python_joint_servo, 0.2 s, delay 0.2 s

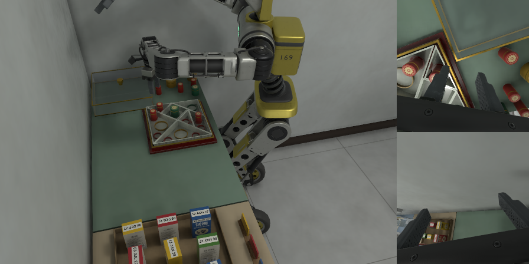R joints 112 4 -74 60 94 -56 41, 570 139 1271, 51 70 -50, 52 -71 -47, 110. L joints 93 13 -106 85 95 -76 -125, 456 15 864, 0 0 -100, -26 -97 0, 43. Torso joints 376. Base. Camera 175 1198 1720, 6 -73 -68, -100 -7 0
right.servo_j([1.960, 0.073, -1.298, 1.048, 1.639, -0.972, 0.716])
right.gripper.move(0.110)
left.servo_j([1.630, 0.230, -1.842, 1.479, 1.651, -1.324, -2.175])
left.gripper.move(0.043)
torso.move(0.376)
base.move(0.000, 0.000, 0.000)

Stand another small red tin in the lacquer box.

right.servo_j([1.959, 0.072, -1.298, 1.048, 1.639, -0.972, 0.716])
left.servo_j([1.558, -0.059, -1.824, 1.170, 1.658, -1.336, -2.194])
